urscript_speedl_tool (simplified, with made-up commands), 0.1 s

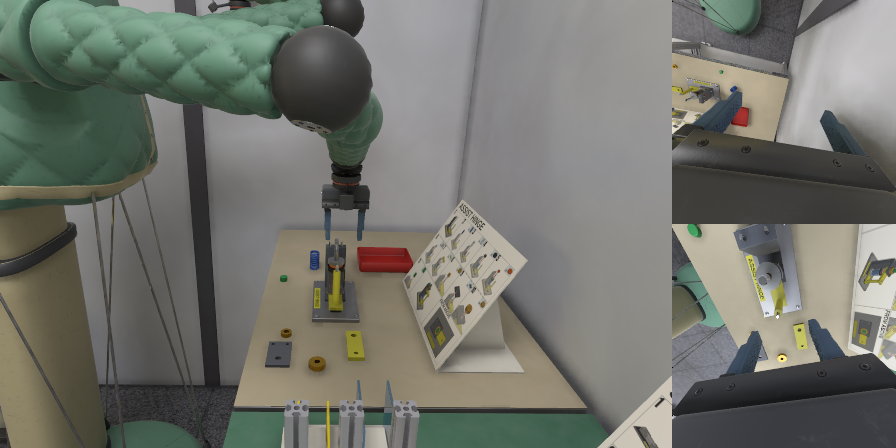R 32 382 1009, 0 100 0, 100 0 4, 66. L -314 -38 1563, 0 100 0, -2 0 100, 110. Base. Camera 602, 1 33 94, 100 -3 0

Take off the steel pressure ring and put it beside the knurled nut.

right: speedl(in_tool([0.155, -0.039, 0.064, 0.00, 0.00, 0.00]), a=5)
right: rq_move(102)
left: speedl(in_tool([0.003, 0.003, 0.001, 0.00, 0.00, 0.00]), a=5)
left: rq_move(0)
set_base([0.000, 0.000, 0.00])
